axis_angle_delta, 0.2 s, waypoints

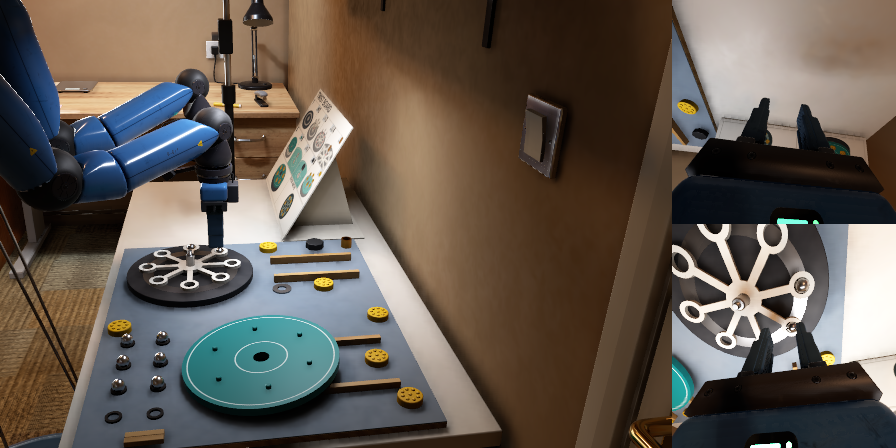R 463 109 858, 0 1 -100, 3 100 1, 34. L 464 386 885, 20 0 -98, 0 100 0, 40. Base. Camera 474 -1076 1388, 18 90 -39, 98 -18 4

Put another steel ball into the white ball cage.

right position: -1.9 -3.6 1.3; rotation: 0.00 0.00 -1.00 5.5
left position: 0.0 -0.1 0.0
base: 0.0 0.0 0.0
